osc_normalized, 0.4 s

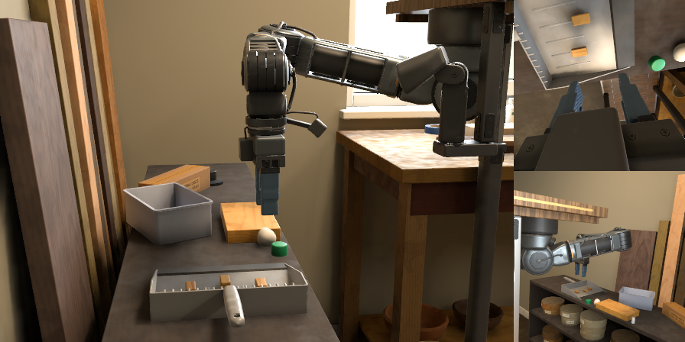R 754 220 146, -1 -1 -100, 1 -100 1, 52. Camera 893 1190 422, -12 -97 -22, -99 12 0

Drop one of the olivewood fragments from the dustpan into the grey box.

[0.038, 0.191, -0.242, 0.000, 0.000, 0.000, -0.11]
